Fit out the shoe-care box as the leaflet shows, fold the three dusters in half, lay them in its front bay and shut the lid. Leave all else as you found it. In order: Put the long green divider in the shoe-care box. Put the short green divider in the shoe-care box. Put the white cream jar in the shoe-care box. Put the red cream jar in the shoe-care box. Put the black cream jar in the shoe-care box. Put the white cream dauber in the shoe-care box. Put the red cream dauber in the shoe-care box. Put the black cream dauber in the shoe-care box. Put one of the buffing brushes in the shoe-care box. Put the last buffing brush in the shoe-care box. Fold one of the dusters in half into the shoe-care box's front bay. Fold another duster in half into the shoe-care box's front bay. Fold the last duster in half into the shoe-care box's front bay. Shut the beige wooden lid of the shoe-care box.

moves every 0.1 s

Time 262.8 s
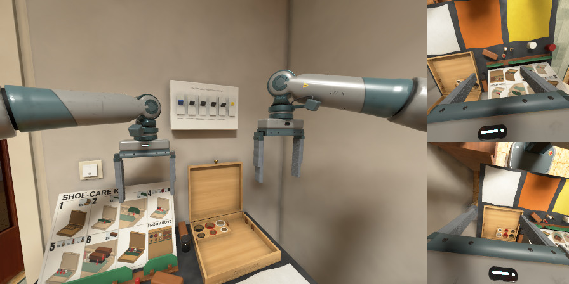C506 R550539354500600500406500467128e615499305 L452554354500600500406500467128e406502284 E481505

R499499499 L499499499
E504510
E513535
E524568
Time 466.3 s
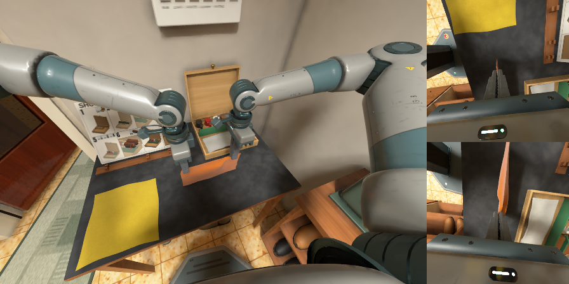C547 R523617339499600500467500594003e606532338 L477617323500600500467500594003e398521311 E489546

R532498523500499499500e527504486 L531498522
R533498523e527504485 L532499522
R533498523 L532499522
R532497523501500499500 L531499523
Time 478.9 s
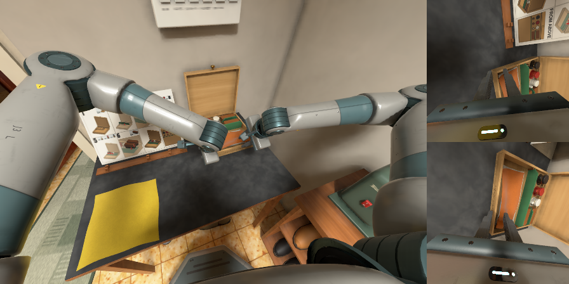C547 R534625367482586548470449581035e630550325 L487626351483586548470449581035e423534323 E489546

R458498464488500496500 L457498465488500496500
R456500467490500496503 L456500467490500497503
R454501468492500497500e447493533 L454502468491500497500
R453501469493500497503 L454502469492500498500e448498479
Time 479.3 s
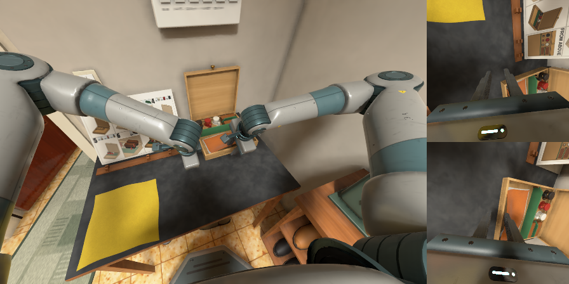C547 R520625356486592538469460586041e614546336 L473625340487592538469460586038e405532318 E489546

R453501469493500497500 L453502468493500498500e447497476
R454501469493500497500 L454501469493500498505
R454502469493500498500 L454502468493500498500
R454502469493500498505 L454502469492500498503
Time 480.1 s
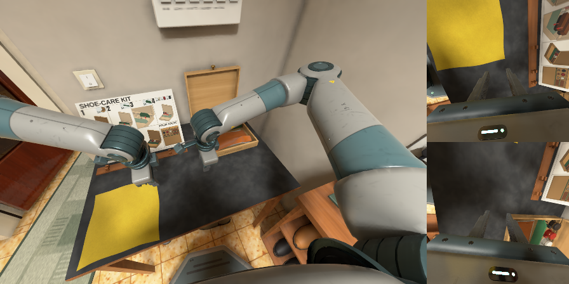C547 R489627336492597522467476592052e575546350 L442627319492597522468476592052e371533296 E489546

R454501468493500498500e442502505 L455502469493500498500e455502451
R455501469493500498503e444502502 L455501469493500497503
R455501469493500498500 L455501469493500498500
R455501470493500498503 L455501469493500498503
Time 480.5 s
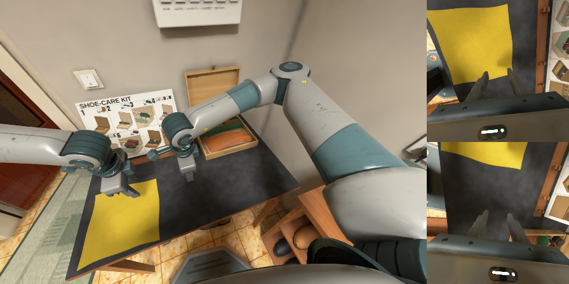C547 R474628326495599514467485593058e556546351 L427628309496599515467485593058e355534278 E489546

R455501469493500498500 L456501469492500498500
R455501469493500498503 L456501469492500498500
R455501469493500498500 L456501469493500498500
R455502469493500498500 L456502469493500498504
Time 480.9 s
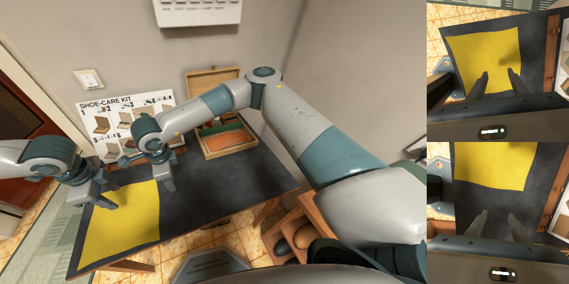C547 R459628316499600506467494594061e537549349 L412629299499600506467494594062e344538257 E489546

R457505469494500498500 L457505470494500498500e480514438
R459509470495500499500 L459509470495500499500
R463517471 L463517471
R467525472 L467524472498500500500e492528451
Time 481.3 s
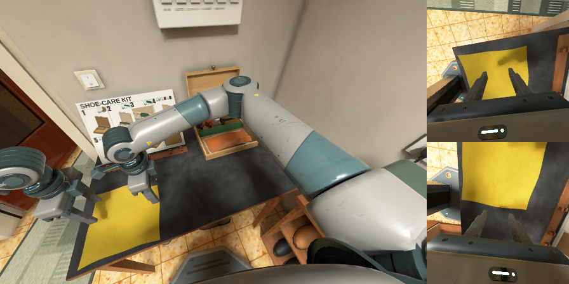C547 R445633306501600501467500594061e522553345 L399633290501600501467499594062e338544236 E489546

R474531477499500501500 L475531477e494526462
R482535483 L482534483e497522476
R491530491 L491530491
R497524496 L496523496500500501500
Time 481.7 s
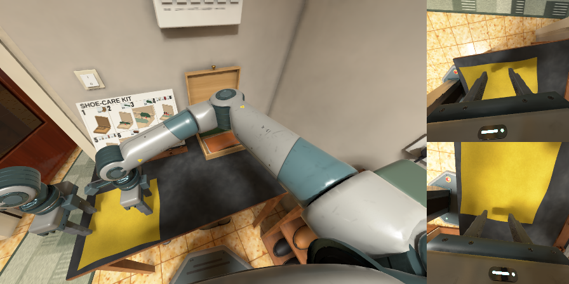C547 R439643301501600500467500594061e513561341 L393644285501600500467500594062e336551226 E489546

R500513499 L500513498
hold
L501501499
hold
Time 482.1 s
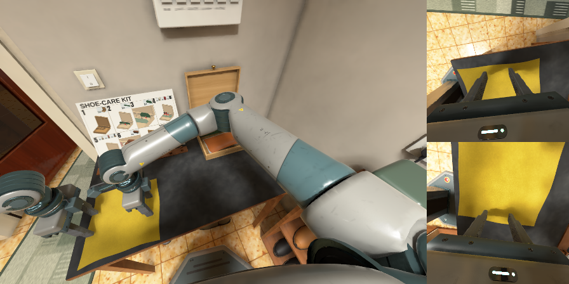C547 R439646300500600500467500594061e513563340 L392646284500600500467500594062e336552227 E489546

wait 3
R501499500 L502499500
R502500501
L503499500
L502498500
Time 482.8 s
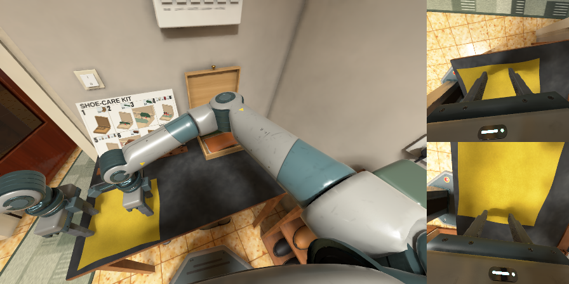C547 R439646301500600500467500594061e513563341 L393646285500600500467500594062e336552227 E489546

R501499499
hold
hold
R501501499 L501501500
R501503499 L501504500
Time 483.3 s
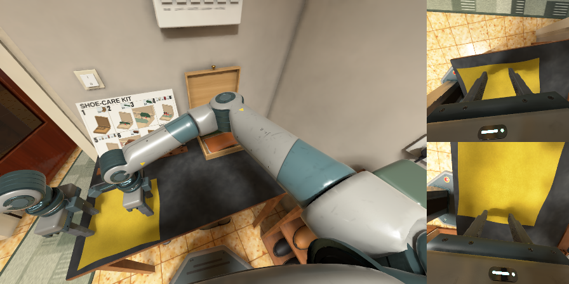C547 R439646301500600500467500594061e513563341 L393646285500600500467500594062e336552227 E489546

R501507499 L501508499
R501510499e499504499 L501510499e500508502
R501510499e497505498 L501510499
R501508499 L501507499
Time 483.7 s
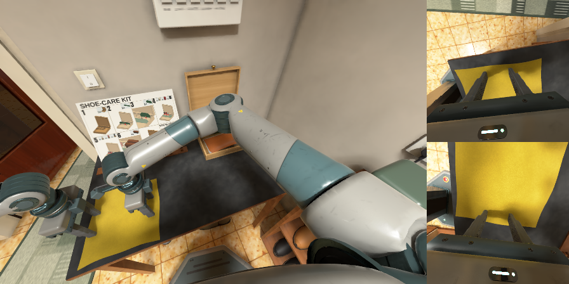C547 R439649301500600500467500594061e513565340 L393649285500600500467500594062e336554228 E489546

L501504499
hold
hold
R502501499500500500493 L501501500500500500490
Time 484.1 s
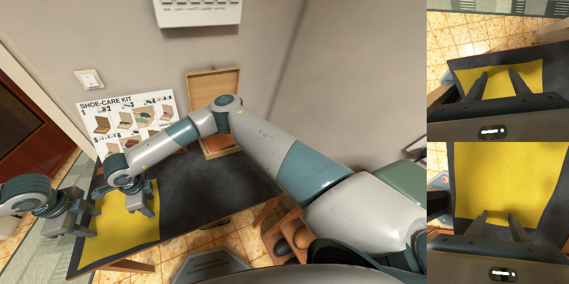C547 R439650301500600500467500594061e513565340 L393650285500600500467500594062e336555228 E489546

L501501500500500500490
R502501499500500500493 L501501499500500500490
L501501499500500500503
R501501499500500500492 L501501499500500500494
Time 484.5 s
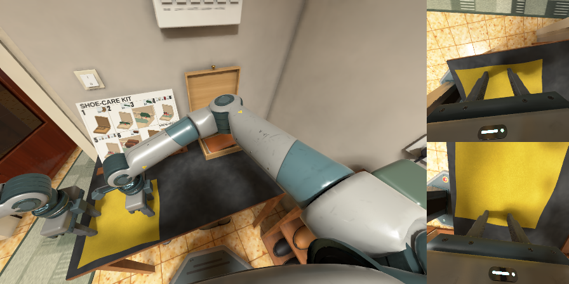C547 R439650301500600500467500594047e513565340 L393650285500600500467500594055e336555228 E489546

L501501499500500500490
hold
L501501499500500500503
R501501499500500500492 L501501499500500500494
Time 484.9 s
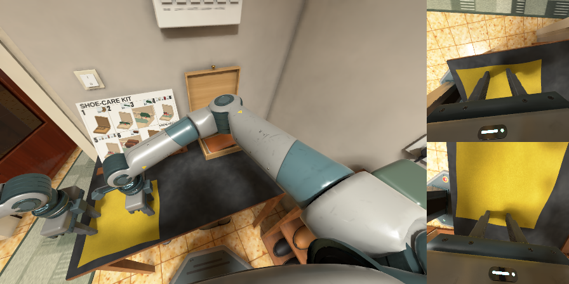C547 R439650301500600500467500594039e513565340 L393650285500600500467500594048e336555228 E489546

L501501499500500500490
L501501499500500500490
hold
R501501500500500500493 L500501499500500500494
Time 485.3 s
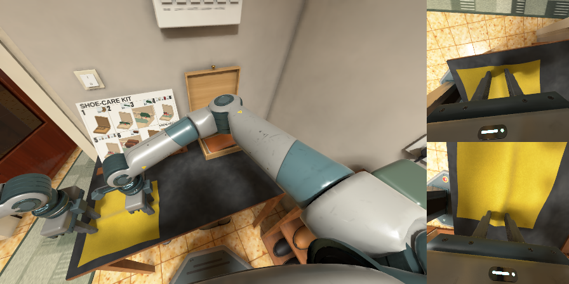C547 R439650301500600500467500594033e512565340 L393650285500600500467500594033e336555228 E489546

hold
R501501499500500500492 L501501499500500500492
hold
R502501499500500500493 L501501499500500500492
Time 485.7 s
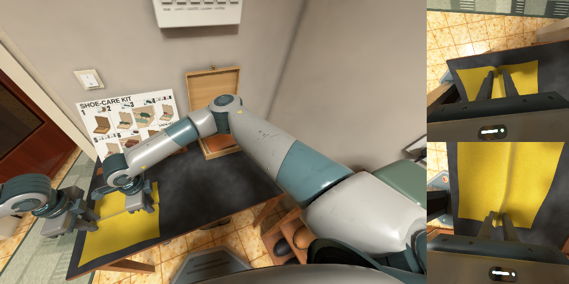C547 R439650301500600500467500594019e512565340 L393650285500600501467499594019e336555228 E489546

hold
R502501499500500500493 L501501498499500500494
hold
R501501500500500500494 L501502498499500500493
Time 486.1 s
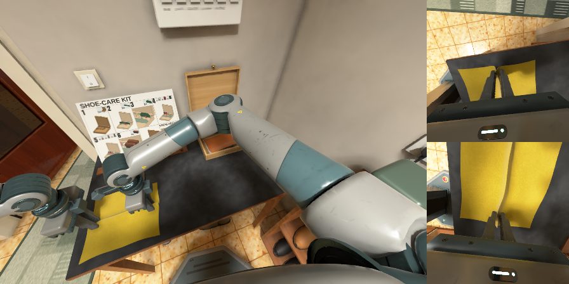C547 R439650301500600500467500594004e513565340 L393650285500600500467500594004e336555228 E489546

R501501500500500500494 L500502498500500500493
R501501500500501500495 L500501498500500500495
hold
hold
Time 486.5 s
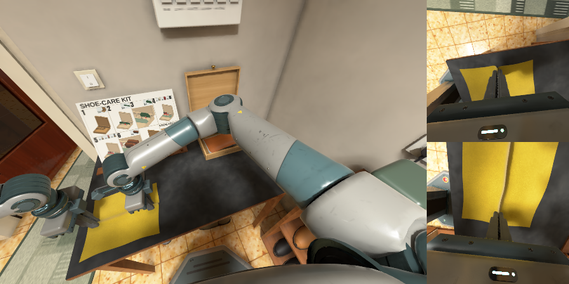C547 R439650301500600500467500595003e512565340 L393650285500600501467500594003e336555228 E489546

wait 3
R501496500 L500497498
R501490500 L500490498
R501478500 L501478499
R502467499 L501467499
